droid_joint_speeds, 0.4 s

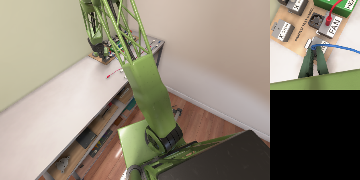R joints -17 36 117 -85 15 113, 839 176 38, 48 -12 -87, -24 -97 0, 11. Torso joints 542. Base. Head -20 55. Camera 8 171 631, 53 -19 -82, -34 -94 0

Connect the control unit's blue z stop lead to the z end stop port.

[0.00, 0.00, 0.00, -0.05, 0.00, 0.05, 0.80, 0.002, 0.000, 0.000, 0.000, 0.00, 0.00]
